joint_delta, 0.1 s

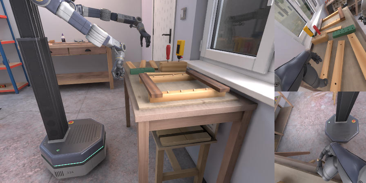R joints 4 52 -91 58 48 -102 -90, 436 -138 770, 43 -68 -59, -79 4 -62, 0, tips 18 37 106, 19 54 108, 6 45 65, -10 42 57, -22 42 52. L joints 25 83 -103 14 138 -71 -81, 682 288 938, -1 0 -100, -50 86 0, 61, tips 15 -9 125, 23 -84 126, 6 -84 125, -10 -40 66, -22 -39 59. Torso joints 613. Base. Camera 405 -1094 1065, 13 91 -39, 99 -15 -2

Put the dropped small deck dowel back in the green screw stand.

R436517484461490477471500t500504498i500497498m500500500r500500500l501500500 L500500500500500501500501t500500500i500500500m500500500r500500500l500500500 B500500500
